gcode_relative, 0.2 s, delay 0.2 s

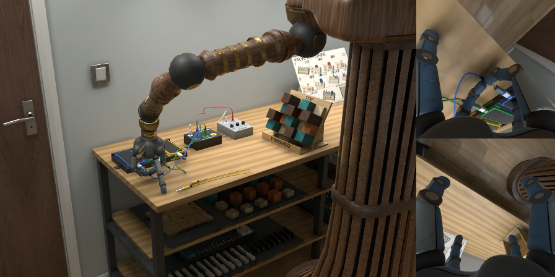R 411 -495 284, 0 0 -100, 0 100 0, 195, tips 0 -110 179, 109 0 179, 0 109 179, -109 0 179. L 405 724 25, 13 3 -99, -18 98 0, 3, tips 0 11 163, 128 0 171, -1 -12 163, -127 0 171. Base. Camera -1331 1165 938, 85 -34 -39, -38 -93 -1

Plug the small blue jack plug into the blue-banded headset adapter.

T2 G91 G1 X0.0 Y0.0 Z0.0 A0.0 B0.0 C0.0 S0.4
